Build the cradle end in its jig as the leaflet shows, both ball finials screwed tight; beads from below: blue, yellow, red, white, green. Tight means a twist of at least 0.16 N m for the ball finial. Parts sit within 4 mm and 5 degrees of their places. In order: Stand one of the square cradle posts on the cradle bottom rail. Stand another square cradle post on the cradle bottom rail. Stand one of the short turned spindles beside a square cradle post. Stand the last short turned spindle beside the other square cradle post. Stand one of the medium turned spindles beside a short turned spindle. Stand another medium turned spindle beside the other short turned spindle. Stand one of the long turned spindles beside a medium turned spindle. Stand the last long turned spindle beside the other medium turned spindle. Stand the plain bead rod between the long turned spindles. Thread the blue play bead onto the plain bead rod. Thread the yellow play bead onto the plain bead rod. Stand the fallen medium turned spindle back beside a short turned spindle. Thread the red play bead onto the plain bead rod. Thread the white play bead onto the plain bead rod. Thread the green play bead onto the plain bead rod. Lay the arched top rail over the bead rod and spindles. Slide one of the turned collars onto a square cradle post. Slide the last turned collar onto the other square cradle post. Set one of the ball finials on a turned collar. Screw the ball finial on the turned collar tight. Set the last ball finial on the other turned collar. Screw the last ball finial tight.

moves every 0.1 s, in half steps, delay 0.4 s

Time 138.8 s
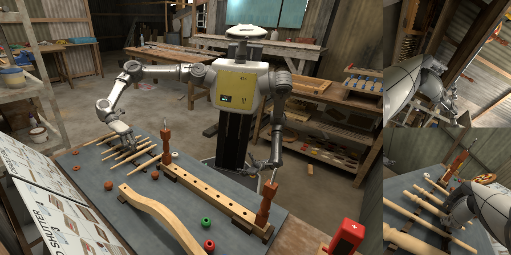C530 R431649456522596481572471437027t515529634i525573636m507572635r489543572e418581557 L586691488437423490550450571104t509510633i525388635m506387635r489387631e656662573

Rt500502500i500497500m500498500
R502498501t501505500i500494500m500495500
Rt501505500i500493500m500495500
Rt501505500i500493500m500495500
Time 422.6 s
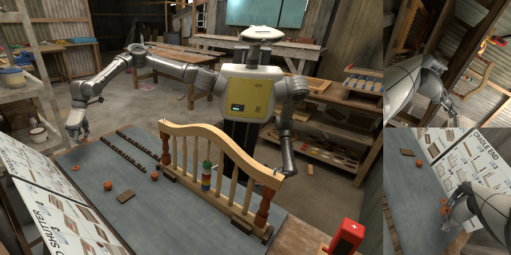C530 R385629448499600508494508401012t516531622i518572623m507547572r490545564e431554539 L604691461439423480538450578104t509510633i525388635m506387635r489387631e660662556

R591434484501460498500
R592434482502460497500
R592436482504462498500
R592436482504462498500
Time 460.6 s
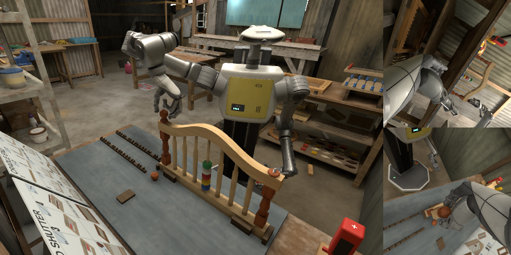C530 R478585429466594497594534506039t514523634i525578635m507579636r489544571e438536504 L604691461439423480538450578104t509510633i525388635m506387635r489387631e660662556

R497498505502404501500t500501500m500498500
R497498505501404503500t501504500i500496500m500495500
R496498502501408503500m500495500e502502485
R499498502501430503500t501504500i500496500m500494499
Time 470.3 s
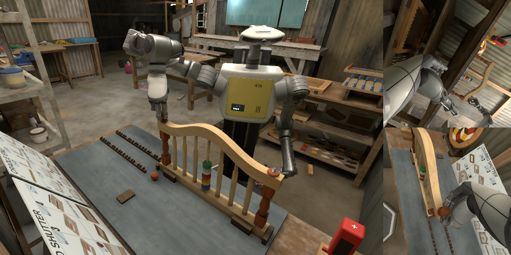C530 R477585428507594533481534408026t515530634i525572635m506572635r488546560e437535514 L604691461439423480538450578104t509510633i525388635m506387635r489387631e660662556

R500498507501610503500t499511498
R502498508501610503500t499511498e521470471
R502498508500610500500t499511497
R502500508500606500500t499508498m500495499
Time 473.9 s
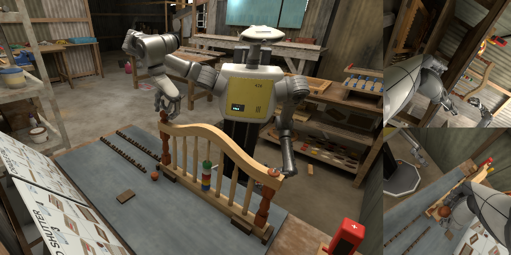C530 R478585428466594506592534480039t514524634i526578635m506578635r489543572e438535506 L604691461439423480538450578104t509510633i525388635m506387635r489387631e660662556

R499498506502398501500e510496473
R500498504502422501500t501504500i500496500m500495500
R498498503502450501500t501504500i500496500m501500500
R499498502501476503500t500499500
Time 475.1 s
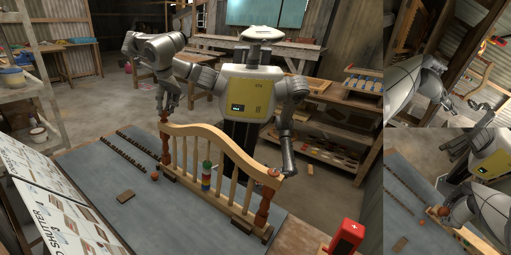C530 R477585429482594471549534580028t515529634i525573635m507573636r489543569e440536497 L604691461439423480538450578104t509510633i525388635m506387635r489387631e660662556

R504500498498602499500t500509498m499494498r500501497
R504498498500606500500t500510498i500496499r500501497
R502498497500608500500t500510498r500501497
R500500496497608501500t500510498m500494498r500501498e494500536
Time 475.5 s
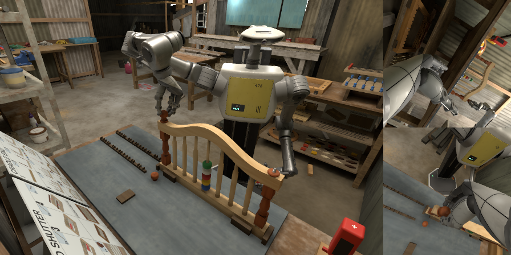C530 R478585429471594481578534552027t515529634i525573635m507572635r489543565e439535499 L604691461439423480538450578104t509510633i525388635m506387635r489387631e660662556

R500500496497606501500t500510498r500501498
R499498497498606499500t500511497r500502499
R497500498498606499500t500511497e496500533
R497500498497606501500t500510497
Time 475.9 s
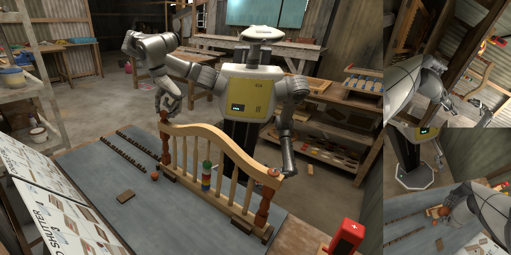C530 R478585428466594508591535479027t515529634i526573635m507572635r489545562e438535505 L604691461439423480538450578104t509510633i525388635m506387635r489387631e660662556

R498498499497606501500t500510498
R497498501497608501500t500510498
R494500501499608502500t500510498
R496500502499606502500t500510497e506488501
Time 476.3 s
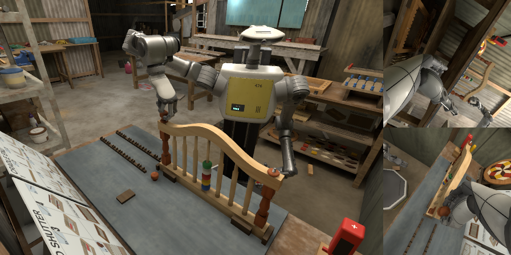C530 R478585428482594530548535420027t515530634i526573635m507572635r489546561e437535512 L604691461439423480538450578104t509510633i525388635m506387635r489387631e660662556

R498498503499606502500t500511497
R497498505499606502500t500511497
R497500505499606502500t500510498
R499500506502606501500t500510498e517474477
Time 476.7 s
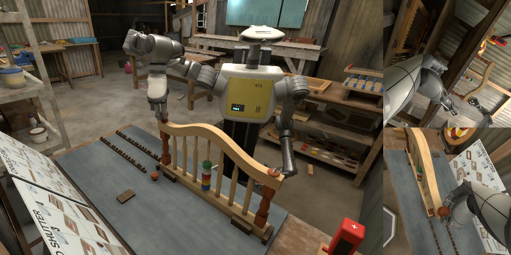C530 R477585428510594533475535410027t515530634i526572635m507572635r489547561e437535513 L604691461439423480538450578104t509510633i525388635m506387635r489387631e660662557

R500498507502606501500t500510498
R502498508501606503500t500511497
R502500508501606503500t500510498
R502500508502604501500t500508498m500495498e521470473
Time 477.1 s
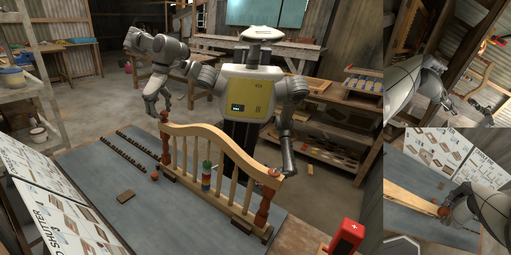C530 R477585428531594516417535456027t515529634i526572635m507572635r489547561e439531510 L604691461439423480538450578104t509510633i525388635m506387635r489387631e660662556

R503498507502580501500t500503500i500499500m500498500
R504498505502550501500t500499500i500501500m500501500
R502500504500524500500
Ri500501500m500501500
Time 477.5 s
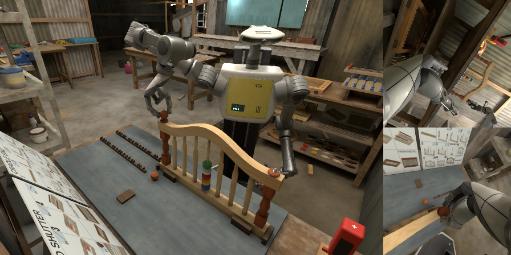C530 R477585428533594489411535528027t515530634i526572635m507572635r489547561e443526505 L604691461439423480538450578104t509510633i525388635m506387635r489387631e660662556

Rt500499500i500501500m500501500
R502498501502500501500t500498500i500503500m500503500
Rt499496500i500504500m500504500
Ri500502500
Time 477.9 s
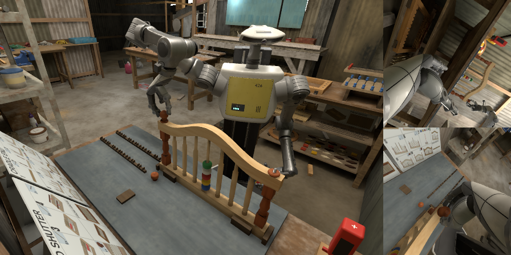C530 R477585429529594481420534549030t515528634i526574635m507574635r489547561e445524504 L604691461439423480538450578104t509510633i525388635m506387635r489387631e660662556

R503498502500498500500r500498505
R502498501500484500500i500500501r500499506
R500498500500466500500i500501501r500499506
R501498498500436500500r500499505
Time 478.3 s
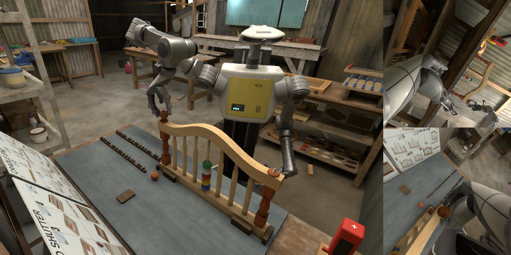C530 R477585428529594482420534549037t514524634i526577635m507577635r489547561e445524503 L604691461439423480538450578104t509510633i525388635m506387635r489387631e660662556

R503498495498404499500r500498504e483520523
R503498495500390500500r500499503
R502498497500386500500
R505498496498386499500r500500501
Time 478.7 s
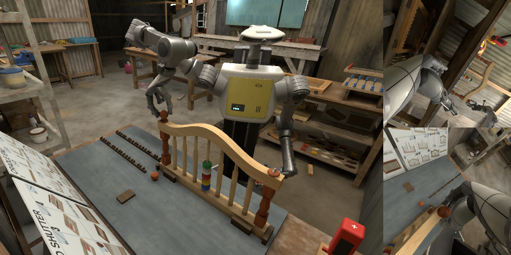C530 R477585428533594491409534525038t514524634i526578636m507578635r489545568e443526504 L604691461439423480538450578104t509510633i525388635m506387635r489387631e660662556

R505498496498386499500e485522528
R507498497498386499500
R510498499498386499500
R509498501498386499500
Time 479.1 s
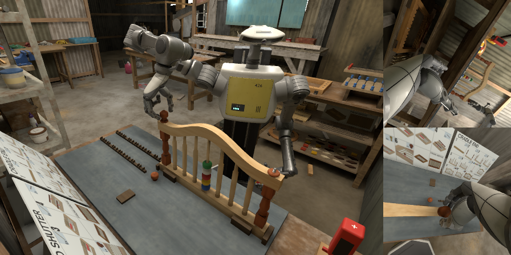C530 R477586428528594519422534448038t514524634i526578636m507578635r489543571e439532510 L604691461439423480538450578104t509510633i525388635m506387635r489387631e660662556

R508498503498388499500e497508501
R510498504500388500500e500500496
R510496504500388500500e501500487
R508496505501386498500e503500480
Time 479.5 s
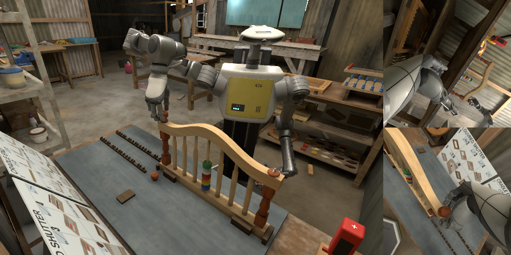C530 R478586428503594534489534407038t514524634i526578636m507578635r489543571e437535513 L604691461439423480538450578104t509510633i525388635m506387635r489387631e660662556

R506498506501386498500e504498474
R505498508501386498500e505498470
R505498508502386501500e506498464
R504498509502386501500e507500462
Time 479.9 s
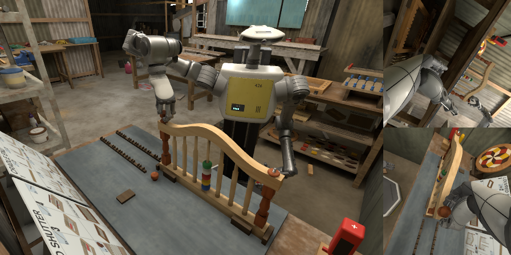C530 R478586428476594525563535431038t514524634i526578636m507578635r489543571e437535511 L604691461439423480538450578104t509510633i525388635m506387635r489387631e660662556

R502498508503386499500e509498463
R499498509503386499500
R500498507502386501500t500501500i500497500m500498500
R499498506502388501500t501505500i500494500m500495500e506502471
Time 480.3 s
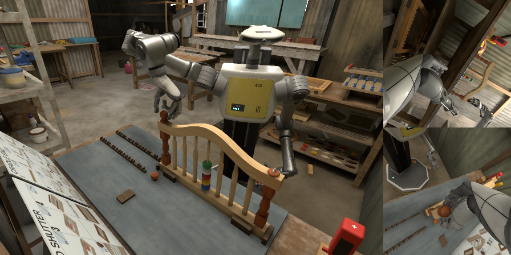C530 R478586429465594497594535504038t514524634i526578636m507578635r489543571e438535504 L604691461439423480538450578104t509510633i525388635m506387635r489387631e660662556

R497498505502390501500i500494500m500495500
R497498505501416503500t501504500i500494500m500495500
R498498503501446503500t500499500i500498500m500495500
R501498503502474501500t500502499i499497499m500499499
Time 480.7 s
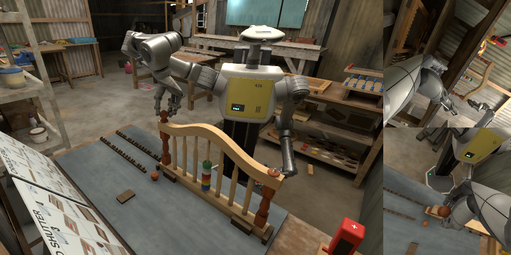C530 R478586429479594472558535574034t514525634i526575636m507576635r489543571e439536498 L604691461439423480538450578104t509510633i525388635m506387635r489387631e660662556

R502498501502492501500t501507499i499496499m500499499r500500499
Rt501510498i499496499m500499499r500500497
Rt501509498m500498499
R502498501499502502500t501509498i499494498m500496499r500500497
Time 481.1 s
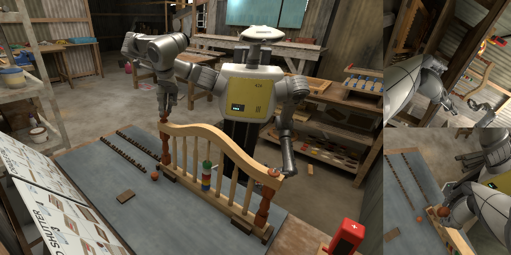C530 R477586429494594466519535592029t515526634i526571636m507571636r489543571e439537496 L604691461439423480538450578104t509510633i525388635m506387635r489387631e660662556

R503498502500514500500t500508499r500500497e503492502
R503498502500532500500t500508499r500500497
R506498501500564500500t500509498r500500497
R507500500500594500500t500510498r500501497
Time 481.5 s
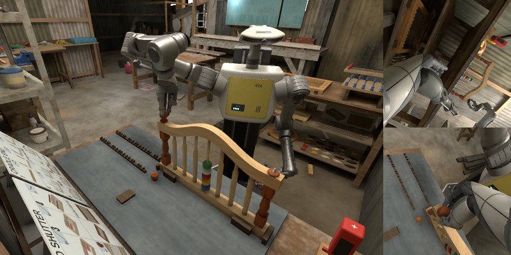C530 R477586429493594466518535592027t515529634i526572636m507572635r489543568e439537495 L604691461439423480538450578104t509510633i525388635m506387635r489387631e660662556

R507500497500608500500t501511497r500501497e497494520
R505498496498610499500t501512497i499494499m500496499r500501497
R504498498498610499500t500512497r500501498
R502500497498610499500t500511497
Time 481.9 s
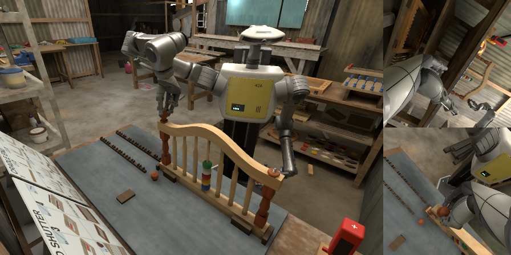C530 R478586429478594473557535574027t515528634i526571635m507571635r489544564e439536497 L604691461439423480538450578104t509510633i525388635m506387635r489387631e660662556

R500500496498610499500t500511497r500502499e495498535
R500500496498610499500t500511497
R500498496497610501500t500511497
R498500496497610501500t500511497
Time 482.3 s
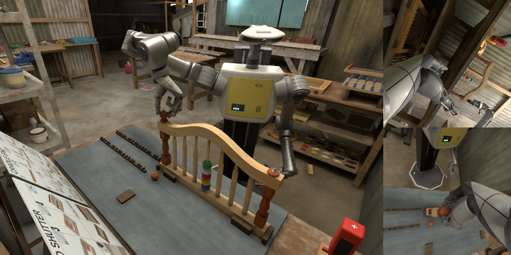C530 R478586429465594498593535507026t515529634i526571636m507571635r489545561e438536503 L604691461439423480538450578104t509510633i525388635m506387635r489387631e660662556

R497500498497610501500t500511497e495500530
R496500500498610499500t500511497
R496500500498610499500t500511498
R494500501499612502500t500511498
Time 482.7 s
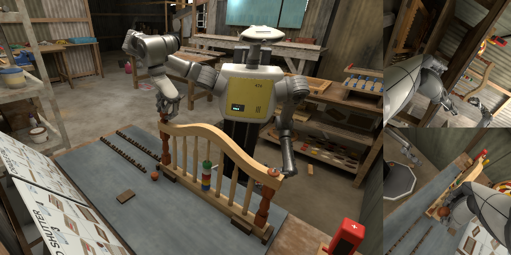C530 R478586428475594524568535435026t515529634i526571636m507571635r489547560e437536510 L604691461439423480538450578104t509510633i525388635m506387635r489387631e660662556

R496500502499610502500t500511498e506488501
R496500502499610502500t500511497
R497500505499610502500t500511497
R497500505501610503500t500511497
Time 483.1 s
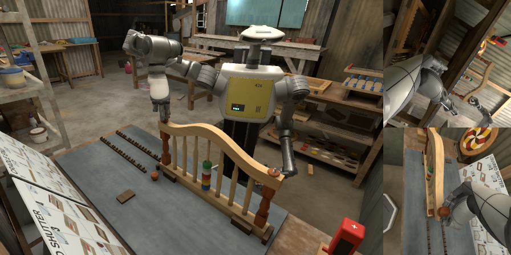C530 R477586428502594534497534406026t515529634i526571636m507571635r489547560e437536513 L604691461439423480538450578104t509510633i525388635m506387635r489387631e660662556

R497500508502610501500t500511497e517476477
R500500507502610501500t500511497e520470475
R502498508501610503500t499511497
R502500508501606503500t500509499i500495499
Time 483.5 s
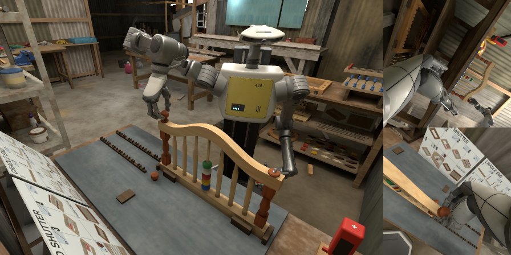C530 R477586428527594522428534439026t515529634i526571636m507571635r489547560e438532511 L604691461439423480538450578104t509510633i525388635m506387635r489387631e660662556

R503500507502582501500t500503500i500498500m500499500e518476478
R503498507502552501500t500500499i500501500m500501500
R502500504502526501500t500500499
Rt500499500i499501500m500501500
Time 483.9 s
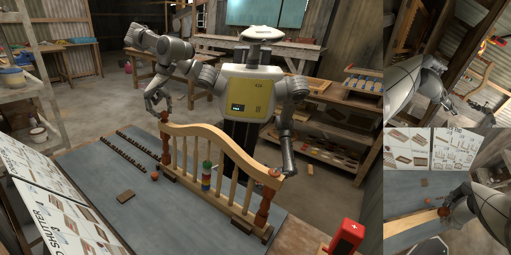C530 R477586428534594495407534511026t515529634i526571636m507571635r489547560e442527506 L604691461439423480538450578104t509510633i525388635m506387635r489387631e660662556

Rt500499500i500501500m500501500
Rt500498500i500503500m500503500
Rt499495500i500507500m500506500r500499503
Rm500506500r500498506
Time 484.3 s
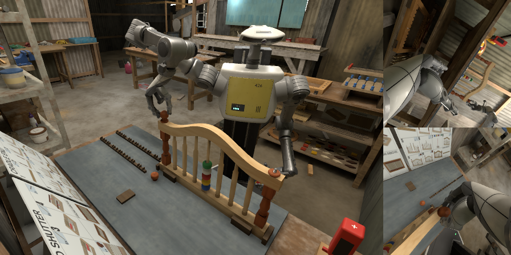C530 R477586428532594487412534534029t515527634i526572636m507573635r489547560e444525504 L604691461439423480538450578104t509510633i525388635m506387635r489387631e660662556

Rt500498501i500503500m500503500r500497507
Rr500498507
R502496501500486500500t500501500m500499500
R503496499500468500500r500500503
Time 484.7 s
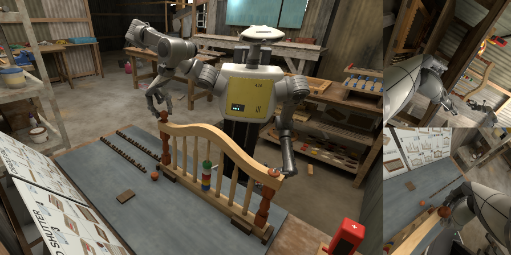C530 R477586428532594488412534534039t514523634i526578636m507578635r489546563e444525504 L604691461439423480538450578104t509510633i525388635m506387635r489387631e660662556

R501498498500440500500
R502498497500412500500
R502498497500398500500e481524526
R504498498498394499500
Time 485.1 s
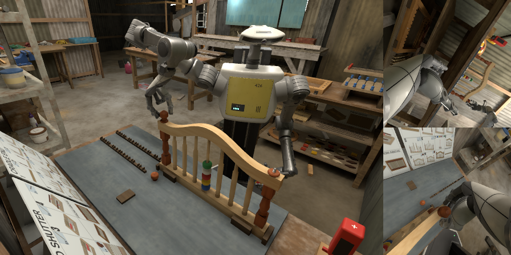C530 R477586428533594492409534524039t514523634i526579636m507578635r489543570e443526505 L604691461439423480538450578104t509510633i525388635m506387635r489387631e660662556

R507498497498394499500
R507498497498394499500e488518523
R508498498498394499500
R510496499498394499500
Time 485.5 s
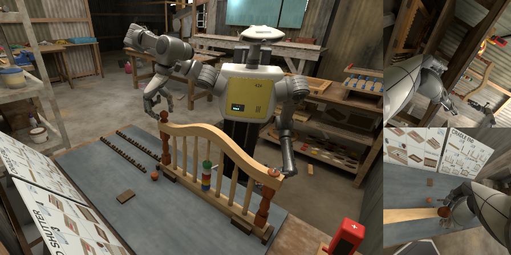C530 R477586428530594516416534457039t514523634i526579636m507578635r489544571e439531510 L604691461439423480538450578104t509510633i525388635m506387635r489387631e660662556

R507498500500394500500
R508498503500394500500
R510498504498394499500e499502497
R508498505499396497500e504496490
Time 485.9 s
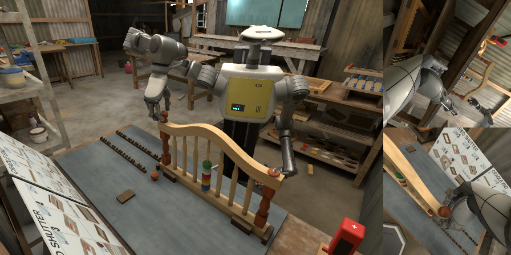C530 R478586428509594533474534410039t514523634i526579636m507578635r489544571e437534513 L604691461439423480538450578104t509510633i525388635m506387635r489387631e660662556

R507496504501396498500
R506498506500394500500
R506498506500394500500
R505498508502394501500e507496467
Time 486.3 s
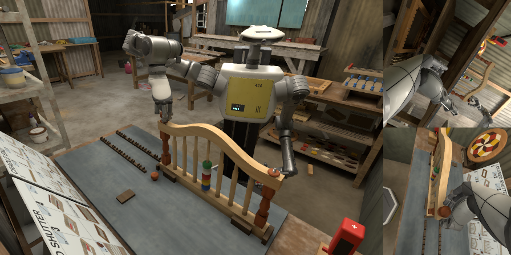C530 R478586428482594529547534419039t514523634i526579636m507578635r489544571e437535512 L604691461439423480538450578104t509510633i525388635m506387635r489387631e660662556

R504498509502394501500e510494466
R502498508502394501500e509496468
R500498507502394501500
R500498507502394501500t500501500i500497499m500498500
